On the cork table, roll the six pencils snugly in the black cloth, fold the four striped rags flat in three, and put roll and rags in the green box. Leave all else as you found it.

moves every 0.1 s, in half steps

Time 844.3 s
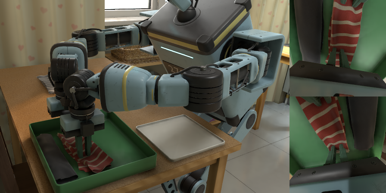C524 R446627447500600500414500448013e446570525 L462627421499600499586501552012e538567408

R500504500 L500506500
hold
R500504500500500500506 L500504500500500500507
R502504501 L502504501
R505502504500500500506 L505504502500500500511
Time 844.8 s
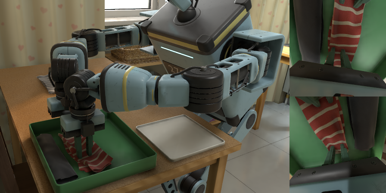C524 R447627447500600500414500448024e446571525 L463628421499600499586501552024e538567408

R505502504 L505504502
R505502502500500500506 L505504502500500500506
R505504502 L507504503
R505502502500500500506 L507504503501500498506
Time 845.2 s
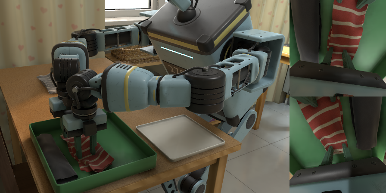C524 R448628448500600500414500448035e446571525 L464628421499600499586502552036e539567407

R505502502 L507506503
R505502502500500500506 L507504503500500500506
R507502503 L507504503
R507502503500500500506 L507504503501500498506
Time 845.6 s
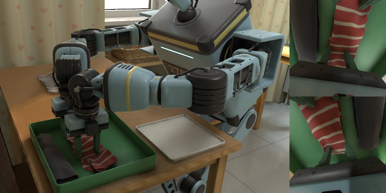C524 R449628449500600500414500448047e445571526 L465628422499600499586501552047e540567406

R505504504 L507504505
R503502503 L507504505500500500500
hold
R502502501
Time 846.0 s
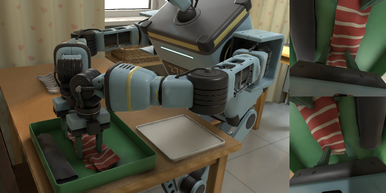C524 R450628449500600500414500448047e445571527 L466628423499600499586501552047e541567406

L501506498
hold
hold
R498488499 L502490501
R498474499 L502476501
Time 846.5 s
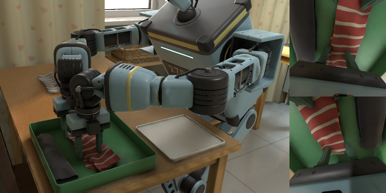C524 R450627449500600500414500448047e445571527 L466627423499600500586501552047e541567406

R500466500 L500468500
R502466501 L501468498500500500503
R507468499 L508468497500500500503
R514468497500500500506 L516466494500500500503
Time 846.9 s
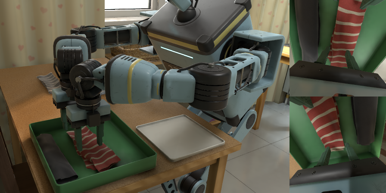C524 R451620449500600500414500449047e445568527 L467620423499600499586501552050e542564405

R527466494 L526466492
R534466493500500500504 L534468491500500500505
R536470492 L540470489e536478478
R534474493 L538472488
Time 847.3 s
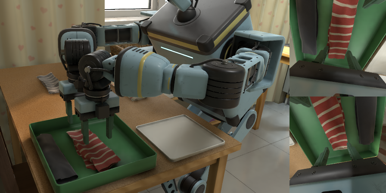C524 R456614448500600500414500449057e446564525 L473614421499600499586501552059e548560401

R527480494 L530480491
R519488497 L519488495
R510494498 L510494498
R503498499500500500503 L503498499
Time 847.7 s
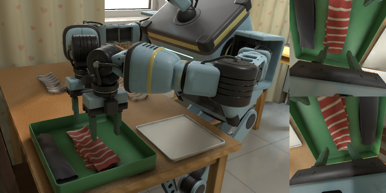C524 R461610447500600500414500448057e447563523 L478610419499600499586501552059e553558398

R500500500
hold
hold
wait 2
R486512503503500497495e500500500 L495514491502500496495
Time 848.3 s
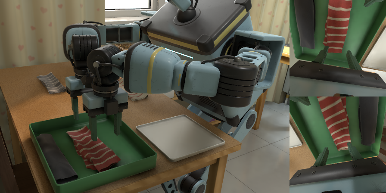C524 R461610447500600500414500449060e447563523 L478610419499600499586501552059e553558398

R473526506504500495500e497506507 L489526484502500495500
R469530506502500495495 L488530484505500493500
R472528505502500495500 L487528485504500495500
R477526503503500497495 L490526487502500496500
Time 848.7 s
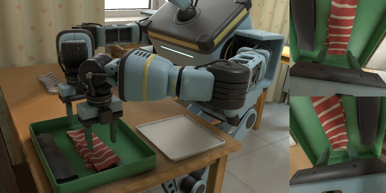C524 R455616448504600502414505449052e447565524 L476616416503600502586496552059e549561400

R481526503503498497500 L492524488502500496500
R488524503501498498495 L493522491501500498495
R492522503 L495522496
R496520500500500500495 L498522499500500500495
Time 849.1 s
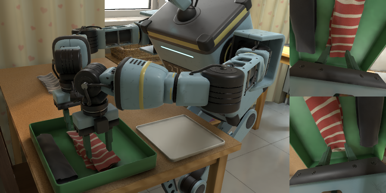C524 R453621449505600504415506448042e447568524 L474621414505600503585494552049e548564401

R498520499 L500520500
R500518500500502500495 L500518500500500500495
R500518500 L500518500
R500518500500500500495 L500518500500500500495
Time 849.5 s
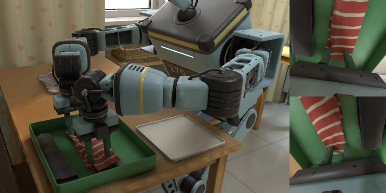C524 R452625449505600504414507449032e447570524 L474625414505600503585494552039e547566401

R500516500 L500516500
R500508500500500500495 L500508500500500500495
L500502500
R500500500500500500495 L500500500500500500495
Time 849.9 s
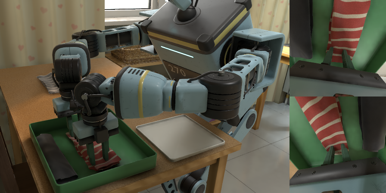C524 R452627449506600504415507448022e447571524 L474627414505600503585494552029e547567401

hold
R500500500500500500496 L500500500500500500495
R500502500 L500502500
R500504500 L502506501500500500495
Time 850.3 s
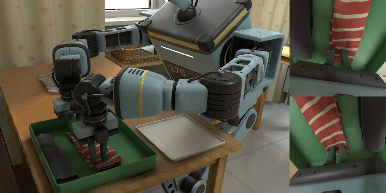C524 R452627449505600504415507448013e447572524 L474627414505600503585494552019e547567401

R500504500
R502504501 L500506500
R502504501 L500506500500500500497
L500506500501500498493
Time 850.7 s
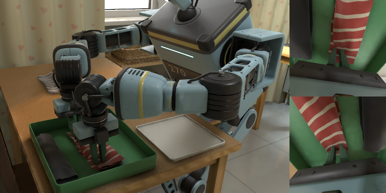C524 R452628449505600504415506448013e447572524 L474628414505600503585494552011e547567401

hold
R498504499 L502504501500500500510
hold
R500502500500500500506 L500504500500500500514
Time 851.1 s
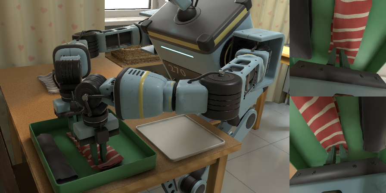C524 R452628449505600504415506448013e447572524 L475627414505600503585494552013e548567401

hold
R496504498500500500506 L496506498501500498505
L497504497
R496504498500500500506 L497504497500500500506
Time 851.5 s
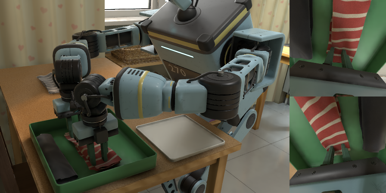C524 R452628449505600503415506448024e447572524 L474627414505600503585494552024e547567402

R495504498
R495504498501500498506 L496506498500500500506
R496502498 L496504498
R496504498500500500506 L496504498501500498506
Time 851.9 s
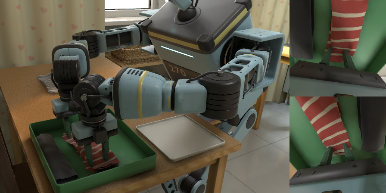C524 R452628448506600504415507448035e447572524 L474627414505600503585494552035e547567402

R497504497 L496504498
R496504498500500500506 L496506498500500500506
R496502498 L497506497
R495504498500500500505 L497504497500500500506
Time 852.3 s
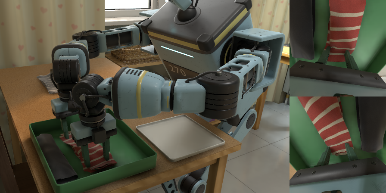C524 R451628448505600503415506448047e447572524 L473627413505600503585494552047e546567402

hold
R496504498 L497506497
hold
L498504499
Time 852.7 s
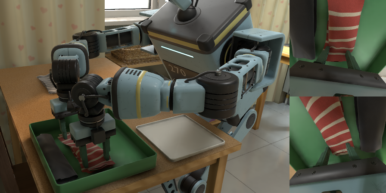C524 R450628448505600503415506448051e447572523 L472627413505600503585494552052e546567402

L500504500
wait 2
R498490499 L500492500
R498478499 L500480500
R500472500 L500472500
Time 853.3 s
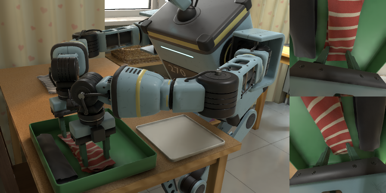C524 R450626448505600503415506448052e447571523 L473625413505600503585494552053e546567402

R503470499 L500470500
R505468498 L502468501
R512468497499500502504 L505468504499500502504
R519468495498500504500 L509468510498500504500
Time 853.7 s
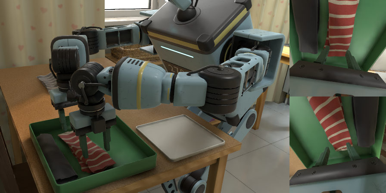C524 R452619447505600503415506448056e447568523 L473619413505600503586495552057e547564402

R527466494498500504503 L511466516498500504500
R528468495498500504500 L512466516498500505500
R527472494498500505500 L511472516496500505504
R522480494 L508480512
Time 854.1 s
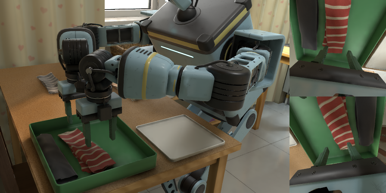C524 R457613446502600502414503448059e448564522 L475612416501600501586499552061e550561400

R515486496499500502500 L505486509499500502500
R507494499 L503494503
R503498499 L502498501
hold
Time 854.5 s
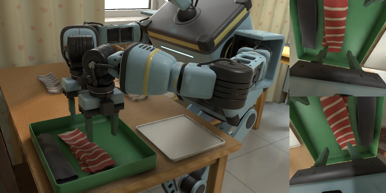C524 R459610446500600501414501448059e449563521 L476610418500600500586500552061e551560399

hold
L493514501500500500495
L486526503
L486530503501500498495e483510508
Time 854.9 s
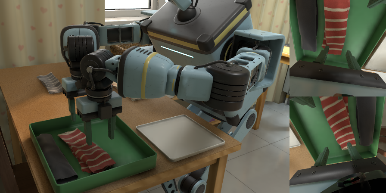C524 R459610446501600501414501448059e449563521 L474613418500600500586500552055e549561400

Re497494503 L486526503501500498495e487506510
L488526503e491508507
L490524502500500500495
L493524501
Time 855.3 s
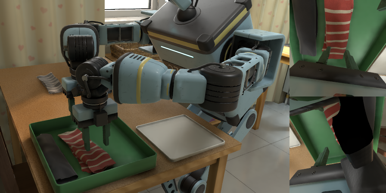C524 R459610446500600501414501448059e449562522 L472619419501600500586499552046e547563402

L496524500501500498495
L498520499
L500520500500500500495
L500520500
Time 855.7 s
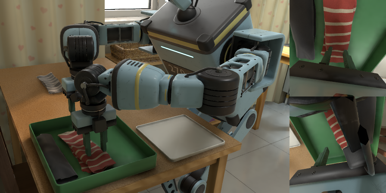C524 R459610446501600501414501448059e449562522 L472623419502600501586498552036e546565402

L500518500500500500495
L500514500
L500512500500500500495
L500508500
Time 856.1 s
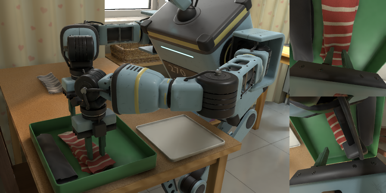C524 R459610446501600501414501448059e449562522 L472626419502600501586498552026e546567402

L500504500500500500495
hold
L500500500499500502495
hold
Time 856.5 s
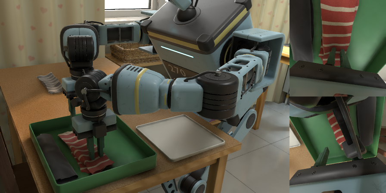C524 R459610446501600501414501448059e449562522 L472626419501600500586499552016e546568402

hold
hold
L500504500
L500506500
L500506500501500498497
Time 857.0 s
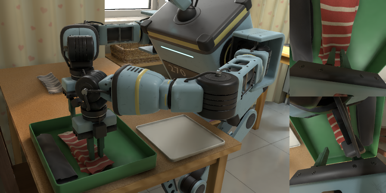C524 R459610446501600501414501448059e449562522 L472627419501600500586499552016e546568402

L500504500
L502504501
L502504501
L500506500
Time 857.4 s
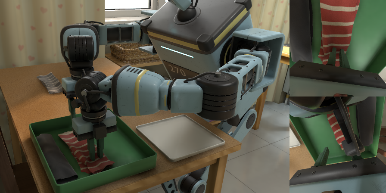C524 R459610446501600501414501448059e449562522 L472628419502600501586498552013e546568402

hold
L500504500500500500500
hold
L498504499
L497504497
L493504495
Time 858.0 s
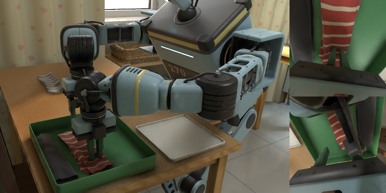C524 R459610446500600501414501448059e449562522 L471628418501600501586499552013e545568402

L492504494
L491506496
L491504496
L492504494
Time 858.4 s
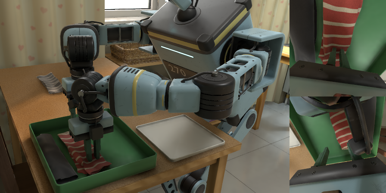C524 R459610446500600501414501448059e449562522 L469628417501600501586498552013e544568403

L492504494
L493504495
L493506495
hold
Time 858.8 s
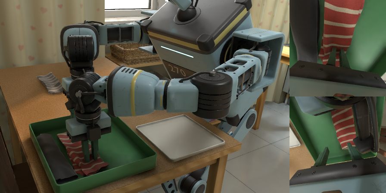C524 R459610446500600501414501448059e449562522 L468628416501600501586498552013e543569404

L498504499
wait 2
L500490500
L500480500
L498472499
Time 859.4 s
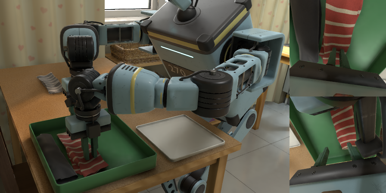C524 R459610446501600501414501448059e449562522 L468625416501600501586499552013e543568404

L500472500500500500505
L505468502
L510466502500500500509
L516466503499500502500
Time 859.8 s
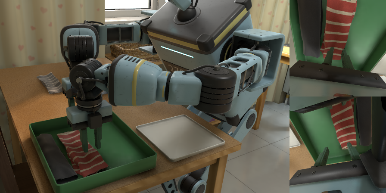C524 R459610446501600501414501448059e449562522 L469618417501600500586499552026e544565403

L524466504499500502510
L526466505499500502500
L524470504499500502504
L521480503
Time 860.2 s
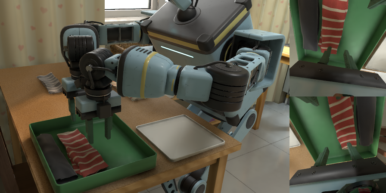C524 R459610446501600501414501448059e449562522 L475611418499600500586501552041e549562400

L514486502
L506492501500500500500
Le500490500
L500500500
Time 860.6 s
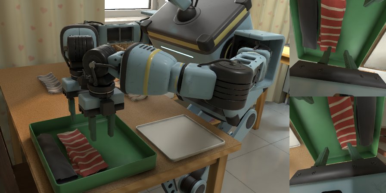C524 R459610446501600501414501448059e449562522 L476610418499600499586501552041e551560399

hold
hold
hold
B500498498
B499493495
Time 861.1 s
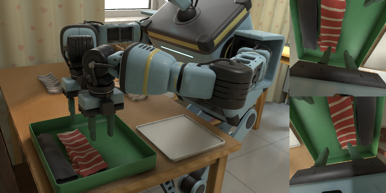C524 R459610446500600501414501449059e448562522 L475610419499600500586501551041e550560400

B499488492
B499483489
B498478486
B497474484
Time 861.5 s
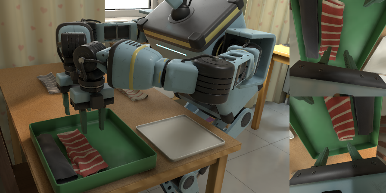C524 R451610457501600501412501452059e444562532 L467610429499600500588501548041e542560406

B497471482
B497469479
B497467477
B496464476
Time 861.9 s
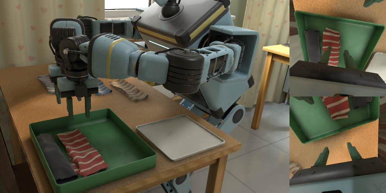C524 R439610477501600501409501458059e437562551 L453610448499600500591501543041e527560420

B496463476
B496463476
B496463476
B496464476
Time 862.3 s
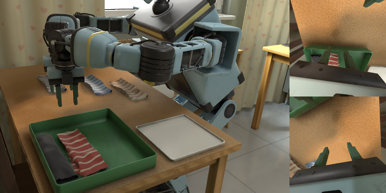C524 R427610501501600501407501464059e431562575 L439610471499600500593501536041e511560437

L500500500 B496466477
B497468479
B497471481
B498474483
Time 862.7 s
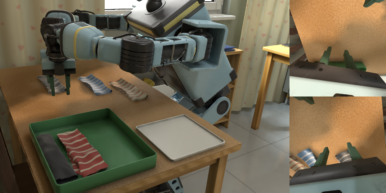C524 R418610522501600501405501470059e426562596 L428610491499600500595501530041e498560453

B498478485
B498483489
B499487492
B499492495
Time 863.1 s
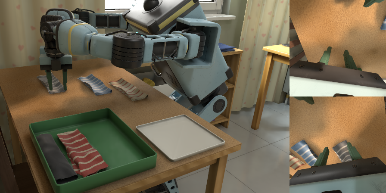C524 R414610532501600501404501473059e425562608 L423610501499600500596501527041e490560463

hold
hold
hold
hold
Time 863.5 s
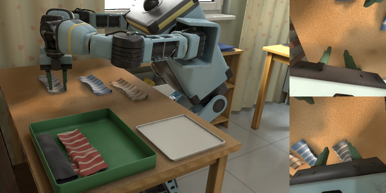C524 R415610533501600501404501473059e425562609 L423610501499600500596501527041e490560464

hold
hold
hold
R498500505500496500500 L498500504500504500500
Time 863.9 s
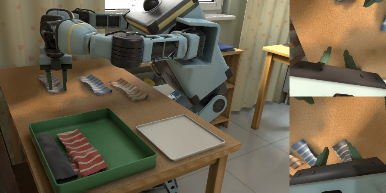C524 R414610533501600501404501473059e425562609 L423610502499600500596501526041e490560464

R495500511500490500500 L499500508500508500500
R492502518500484500500 L499502513500512500500
R490502524500478500497 L499502517500514500500
R486502531500472500500 L497502523500520500500
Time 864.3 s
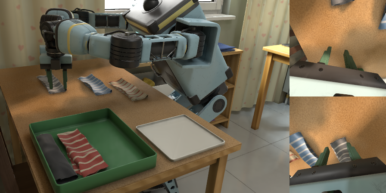C524 R413611536501600501407501462056e423563612 L423610504499600500598501519041e489560465

R484502537500468500500 L497502527500524500500
R483502538500464500500 L497502527500524500500
R483502538498464499500 L497502527500524500500
R483502538498466499500 L497502527500524500500
